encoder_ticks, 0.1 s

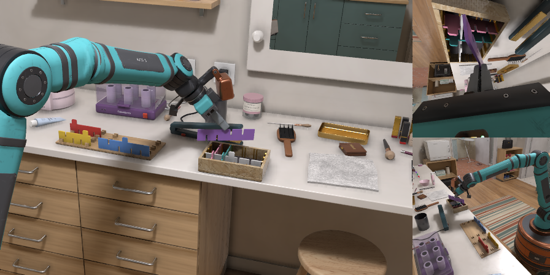R joints -1 18 88 -41 51 70, 934 -98 130, 45 -50 -74, 75 67 0, 3. Camera -255 -737 690, 79 46 -41, 52 -85 3
2037,2258,3049,1583,2624,2839,3

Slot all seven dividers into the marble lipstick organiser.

2039,2295,2996,1558,2735,2957,0
